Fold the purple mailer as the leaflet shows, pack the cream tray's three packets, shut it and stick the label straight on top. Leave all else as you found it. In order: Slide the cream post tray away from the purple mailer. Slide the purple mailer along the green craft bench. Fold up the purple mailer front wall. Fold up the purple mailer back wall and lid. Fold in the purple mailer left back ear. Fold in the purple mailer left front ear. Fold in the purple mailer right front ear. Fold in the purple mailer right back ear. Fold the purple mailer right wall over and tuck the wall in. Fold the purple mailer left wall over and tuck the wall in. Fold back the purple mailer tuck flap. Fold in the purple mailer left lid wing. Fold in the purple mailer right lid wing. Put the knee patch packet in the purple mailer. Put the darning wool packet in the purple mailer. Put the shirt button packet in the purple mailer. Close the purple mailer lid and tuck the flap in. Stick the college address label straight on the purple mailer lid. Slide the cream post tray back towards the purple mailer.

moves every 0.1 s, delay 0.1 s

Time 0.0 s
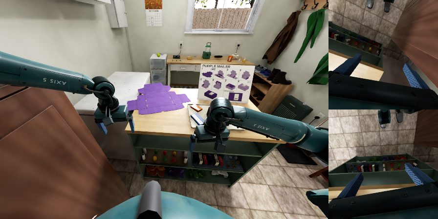C539 R545609316500600499400500491110e614563288 L450597331499600501400499490110e405505285

hold
B503498500
B510493501
B519487502
B529480503
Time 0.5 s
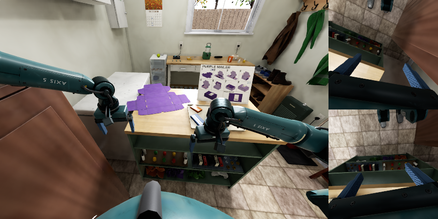C539 R545609316500600500400500491110e614563288 L451597331499600501400499490110e405505285

B537475504
B544470505
B549467506
B552465506
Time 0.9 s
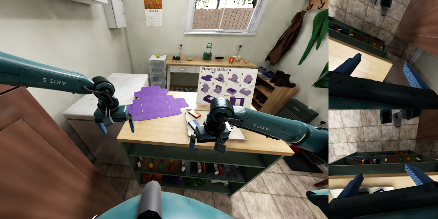C539 R545609316500600499400500491110e613563285 L450597331499600501400499490110e403505282

B552465506
B550466505
B547468505
B542472505
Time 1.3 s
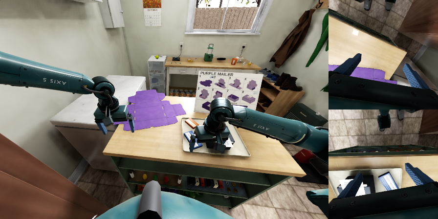C539 R545609316500600499400500491110e613563285 L450597331499600500400499490110e403505282

B535476504
B526482503
B517488502
B508495501
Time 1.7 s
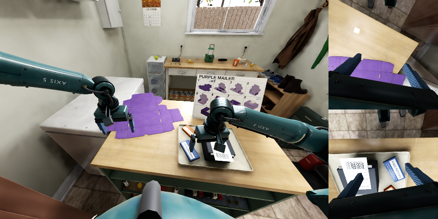C539 R545610315500600499400500491110e614563287 L450597330499600500400499490110e404505283

hold
hold
hold
hold
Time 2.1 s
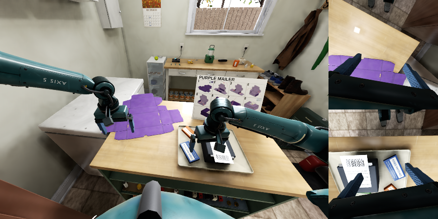C539 R545609316500600499400500491110e615563288 L450597331499600501400499490110e405505285

hold
hold
hold
Re501495501
Re503485503
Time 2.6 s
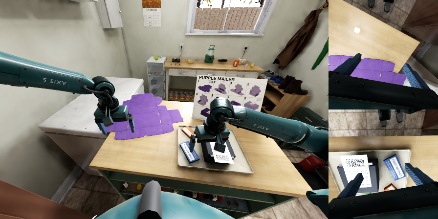C539 R545609316500600499400500491110e614563288 L450597331499600501400499490110e405505285

Re504477504
Re504474504
Re502476504
Re501476504
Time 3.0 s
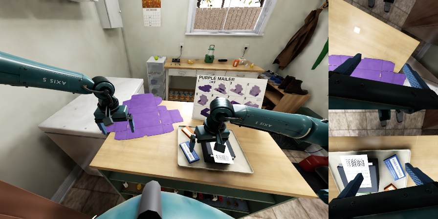C539 R545609316500600499400500491110e616555290 L450597331499600501400499490110e405505285

Re500475504
Re499473504
Re498475504
Re497475503 Le500499500
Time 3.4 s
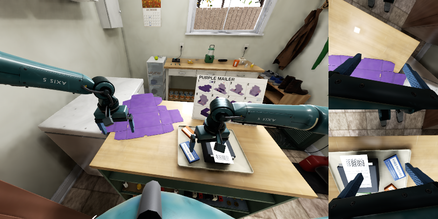C539 R545609316500600499400500491110e616545291 L450597331499600501400499490110e405505285

Re496476503
Re495474503
Re493473503
Re495479502
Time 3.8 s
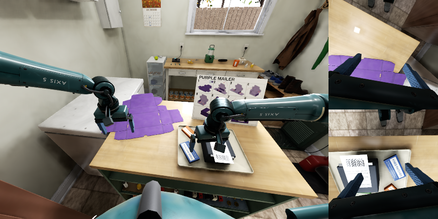C539 R545609316500600499400500491110e614534293 L450597331499600501400499490110e405505285

hold
hold
hold
hold
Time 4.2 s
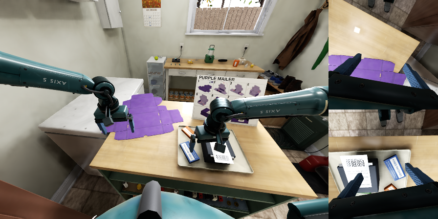C539 R545609316500600499400500491110e612529293 L450597331499600501400499490110e405505285

R491499508500518500490 L501503510501482498480e493514504
R482499515500536500500 L502506520503464496500e488527507
R476499518500543500500 L501508526503456495500e487533508
R477499518500544500500 L501507526503455495500e494524507
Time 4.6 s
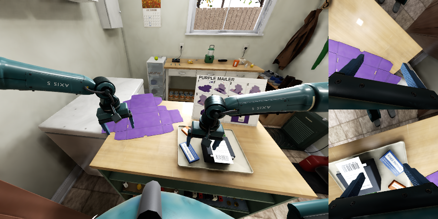C539 R540609320500600499403500524100e609529297 L451599336502600503409503459092e402510286

R478499518501544501500 L502506525503455496500e501514507
R478499518501544501500 L503507525504455496500e504513508
R479499518500543500500 L502508525504456496500e507509508
R478499517500543500500 L501508525504456495500e511505509
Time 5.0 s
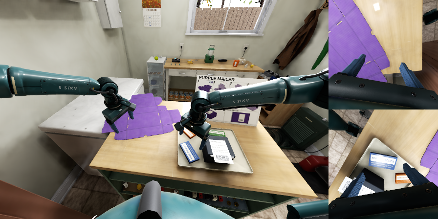C539 R531609327500600500436500577100e599528304 L452602347504599511453511412090e402519290

R478499517501544500500 L502507526504456494500e512502508
R478500517501543501500 L502507527505457492500e507511508
R479508515500535501500 L502508530506457490500e504513506
R480519511500524500500 L502509533508458488500
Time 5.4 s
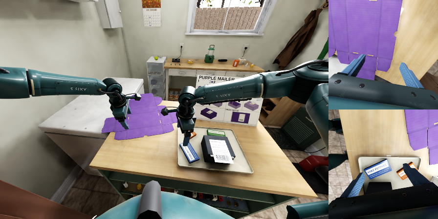C539 R522609334500600500493500600100e589528309 L453605358504598520516519403090e406521293

R482532506500513500500 L502509534509458487500
R485541504 L502509534510458486500
R492543502 L501508534510458487500e510514508
R499539500 L501508533509458487500
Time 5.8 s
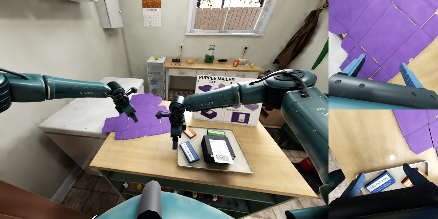C539 R515623337500600499510501600100e580535314 L453608372506593536571522433090e410526297

R502532500 L501509533509458486500
R502524500 L500509534510458487500
R501513500 L499509533509458487500e523523511
L499508530509460488500
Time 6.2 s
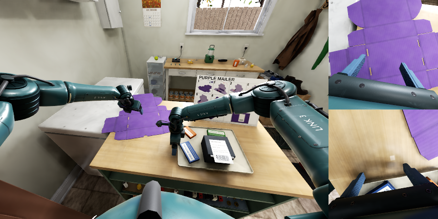C539 R515636337500600499509500600100e577543315 L454612387497587550599510489090e417532301

R500500500 L499505518506474492500
L500501507
hold
hold
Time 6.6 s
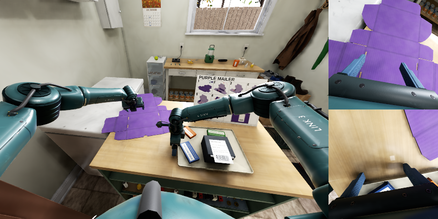C539 R515636337500600500509500600100e577543315 L453614393490584554598500519090e424539304

R501500500
R503500500e501495500
R505500500e501495500
R504500500e503498499
R505500499
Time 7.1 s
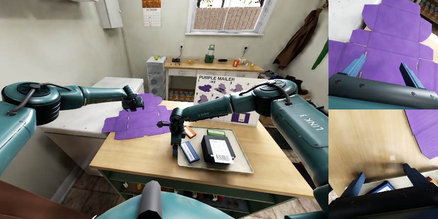C539 R516635337500600500509500600100e577542315 L453613393490584554598500519090e424539304

R505500499
R505500499
R506500500
R508500500
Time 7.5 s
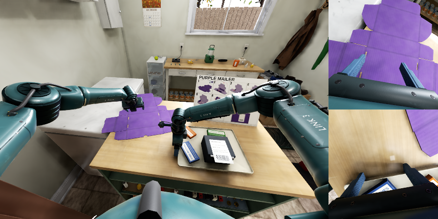C539 R518636336500600500509500600100e579542314 L453614393490584554598500519090e424539304

R509500499
R508500499
R508500500
R507500500
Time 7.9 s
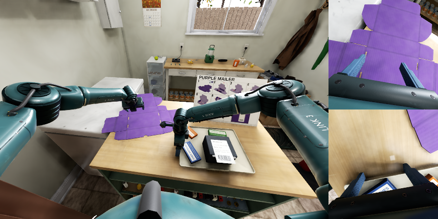C539 R520636336499600500510500600100e581542313 L453614393490584554598500519090e424539304

hold
hold
R508500500
R514500499
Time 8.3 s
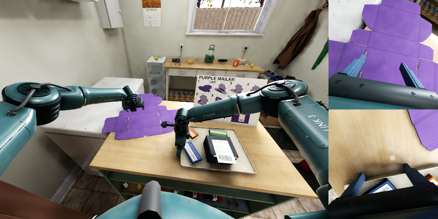C539 R521636336499600500510500600100e582542313 L453614393490584554598500519090e424539304

R522500498
R527500498
R531500498
R531500497
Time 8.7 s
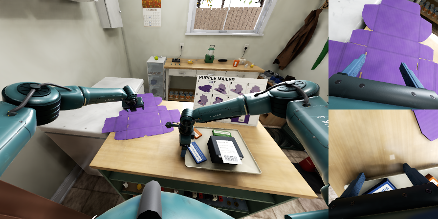C539 R528636335499600500509500600100e588541311 L453614393490584554598500519090e424539304

R531500497
R531500497
R531500498
R531499497 L500502500
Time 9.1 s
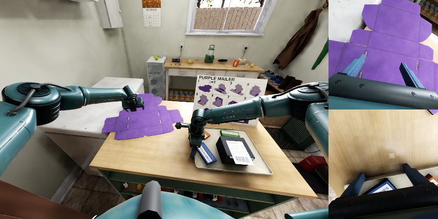C539 R540636334499600500509500600100e597540306 L453614393490584554598500519090e424539304

R531499497e525503483 L501510500
R531499498e523505483 L501519499499500500500
R531500498 L501523499
R531500498 L500524500
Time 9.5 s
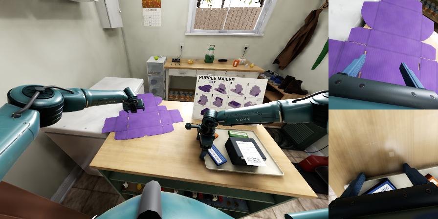C539 R551635333499600500509500600100e607541300 L454617393490584553598500519090e425541304

R531500497 L501524500
R531500497 L502524500499500500500
R531500497 L501521499
R530500497 L500516500
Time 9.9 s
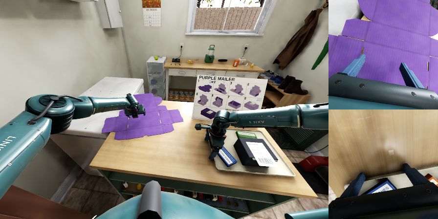C539 R563635332499600500509500600100e614541293 L454628393490585552598500519090e428549304

R525500498 L500512500
R518500498 L500510500
R510500499e506505492 L500507499e502504500
hold
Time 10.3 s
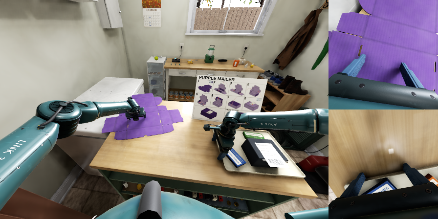C539 R572635331499600500509500600100e619541288 L454632393489585552598501519090e430552305

hold
hold
R496493502500501499460
R491484503500501499460 L500507499499500499500
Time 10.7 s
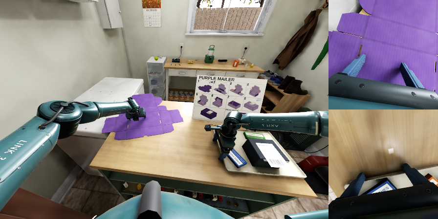C539 R573635331499600500509500600100e620543286 L454633393489584553598501519090e430552305

R488473503500500500460 L502507493497500499500
R488468501500500500465 L503507487495500498500
R480474493503498500500 L504508482494500498500
R469483484505496500500 L505507480494500498500
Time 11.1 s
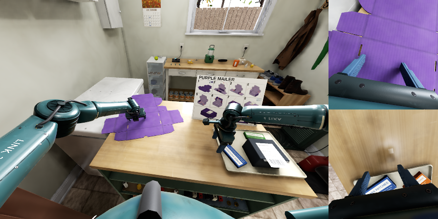C539 R568624332500600501509499600068e620539286 L454633391490586550598501519090e429551304

R462490478506495500500 L505507480494500498500
R460492477506495500500e489495513 L504507481493500498500
R460493476507494500500e488494515 L504507481493499498500
R460493477507494501500 L505507480494499498500
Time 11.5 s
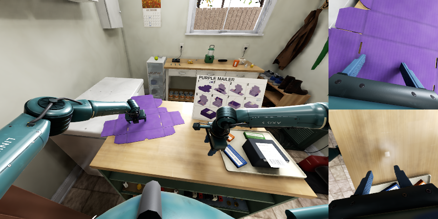C539 R552620322500600510502490600056e618538289 L456633384491589544598501519090e426549304

R460493476506494501500 L505507480494500498500
R460492477506495500500 L504507481493500498500
R460492477507495500500 L504507481493500498500
R460493476507494501500e462499527 L504507480494500498500
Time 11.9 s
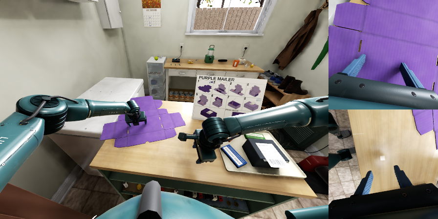C539 R535616312498598520494480598056e609537298 L457633378492592538598501519090e424547304

R460493476507494501500 L504507480494500498500
R460492476506494500500 L504507480493500498500
R460492476506495500500 L504507480493499498500
R462493478506495501500 L504506480493499498500
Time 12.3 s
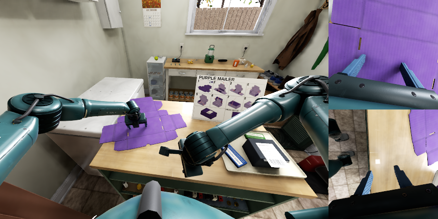C539 R519613302495596529485470594056e591537309 L459633371493595532598501518090e421546303

R476496486504496501500 L504506480493500498500
R491498495 L504506481494500498500
R499500500500500500500 L504506481494500498500
L504506480493500498500
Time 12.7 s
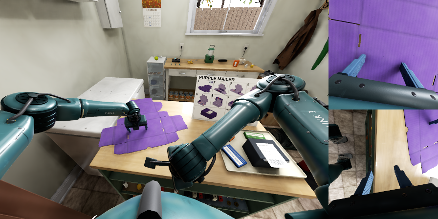C539 R510611297493594534482466592056e577538315 L460634365494597525598501518090e419545302

L504506480493499498500e496498498
L504505480494499498500e497497499
L504505481494499498500
L504505481494500498500
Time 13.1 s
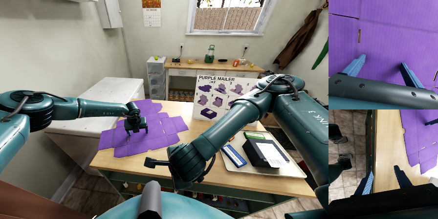C539 R510611297494594534482466592056e577538315 L462634358496598518598501519090e418543302

L503505482494500498500
L504505481494500498500
L504504481494499498500
L504504481494499498500
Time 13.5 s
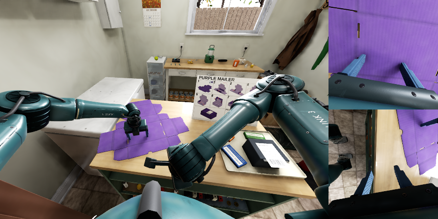C539 R510611297494594534482466592056e577538315 L463634351497599511598501518090e417543301

L503504481494499498500
L503504481495500498500
L503504482495500498500
L503503483495500498500
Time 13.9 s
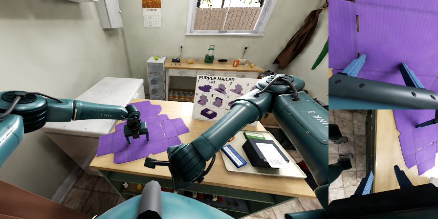C539 R510611297494594534482466592056e577538315 L464635345499600504598501518090e415543301

L502503488
L501503495498499499500
hold
hold
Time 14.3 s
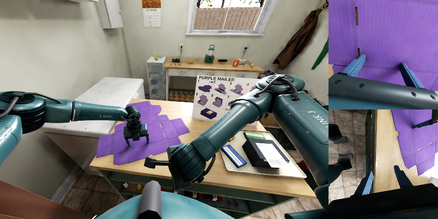C539 R510611297494594534482466592056e577538315 L465635341499600500598501519090e414543301

L499494503501499499500
L497487509502498500500
L492487527505496501500
L488495543508494502500
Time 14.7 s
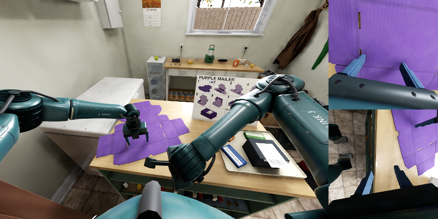C539 R510611297494594534482466592056e577538315 L464632344499600502598501520090e414542300

L485500552510494503500
L484501553511494503500
L484500552511493503500
L484501550511493503500
